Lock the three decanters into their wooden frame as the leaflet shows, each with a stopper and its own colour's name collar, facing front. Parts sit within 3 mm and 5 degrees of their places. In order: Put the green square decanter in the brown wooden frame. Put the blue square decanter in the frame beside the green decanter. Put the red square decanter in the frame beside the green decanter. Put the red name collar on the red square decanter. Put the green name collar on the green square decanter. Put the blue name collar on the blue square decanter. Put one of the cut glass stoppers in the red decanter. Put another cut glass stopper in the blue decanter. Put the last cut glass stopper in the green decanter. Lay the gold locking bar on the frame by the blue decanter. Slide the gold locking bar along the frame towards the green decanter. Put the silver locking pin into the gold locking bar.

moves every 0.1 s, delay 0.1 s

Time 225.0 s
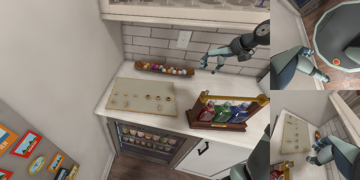C545 R578573357500600500440500580032t512517604i518561605m504561605r490562602e567511281 L456770212516580442521440423080t513510603i518411604m503411605r489410602e446648232 E485545

hold
hold
hold
hold
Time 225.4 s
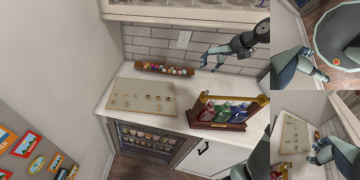C545 R577573357500600500440500580032t512517604i518561605m504561605r490562602e567511281 L456770212516580442522440423080t513510603i518411604m503411605r489410602e446648232 E485545

hold
hold
hold
hold
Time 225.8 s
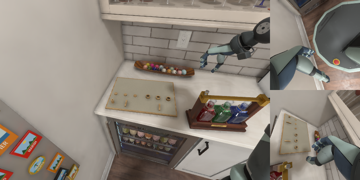C545 R577573357500600500440500580032t512517604i518561605m504561605r490562602e567511281 L456770212516580442521440423080t513510603i518411604m503411605r489410602e446648232 E485545

hold
hold
hold
hold
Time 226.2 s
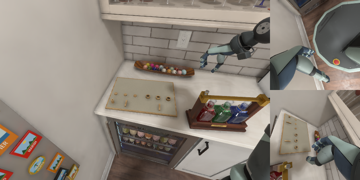C545 R577573357500600500440500580032t512517604i518561605m504561605r490562602e567511281 L456770212516580442521440423080t513510603i518411604m503411605r489410602e446648232 E485545

done
